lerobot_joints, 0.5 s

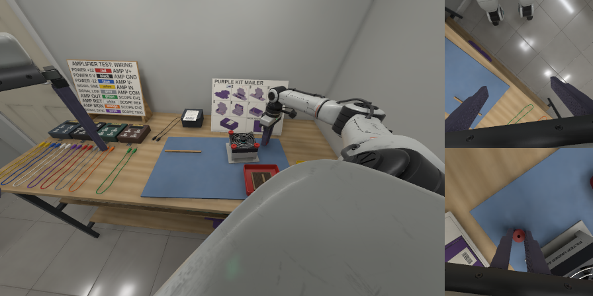R joints 26 77 -29 65 81 -82 -19, 375 -655 32, 0 0 -100, -1 100 0, 23. L joints 126 11 -98 77 124 -97 66, 441 15 363, 0 0 -100, 0 100 0, 128. Torso joints 393. Base. Head -47 43. Camera 127 -60 548, 50 -53 -68, -73 -69 0
{"right_j1.pos": 25.8, "right_j2.pos": 77.0, "right_j3.pos": -29.3, "right_j4.pos": 64.6, "right_j5.pos": 80.6, "right_j6.pos": -82.4, "right_j7.pos": -19.2, "right_grip.pos": 18, "left_j1.pos": 125.6, "left_j2.pos": 10.5, "left_j3.pos": -98.3, "left_j4.pos": 76.6, "left_j5.pos": 124.2, "left_j6.pos": -96.9, "left_j7.pos": 65.6, "left_grip.pos": 100, "t1.pos": 393.2, "forward.pos": 0.0, "left.pos": 0.0, "turn_left.pos": 0.0, "pan.pos": -46.5, "tilt.pos": 42.9}

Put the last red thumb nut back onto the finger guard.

{"right_j1.pos": 33.0, "right_j2.pos": 80.4, "right_j3.pos": -27.5, "right_j4.pos": 68.3, "right_j5.pos": 80.3, "right_j6.pos": -92.3, "right_j7.pos": -75.4, "right_grip.pos": 0, "left_j1.pos": 125.5, "left_j2.pos": 10.5, "left_j3.pos": -98.3, "left_j4.pos": 76.5, "left_j5.pos": 124.2, "left_j6.pos": -96.9, "left_j7.pos": 65.6, "left_grip.pos": 100, "t1.pos": 393.2, "forward.pos": 0.0, "left.pos": 0.0, "turn_left.pos": 0.0, "pan.pos": -46.5, "tilt.pos": 42.9}
